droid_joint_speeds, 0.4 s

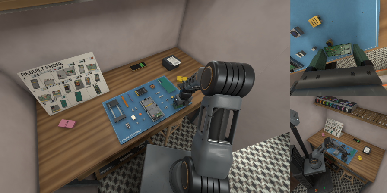R joints -1 36 111 0 33 155, 486 11 22, 0 0 -100, 45 -89 0, 75. Torso joints 526. Base. Head 10 53. Camera 13 179 696, 60 10 -80, 17 -99 0

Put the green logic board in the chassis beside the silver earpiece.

[0.00, -0.03, 0.01, 0.00, 0.03, 0.00, 0.32, 0.000, 0.000, 0.000, 0.000, 0.00, 0.00]
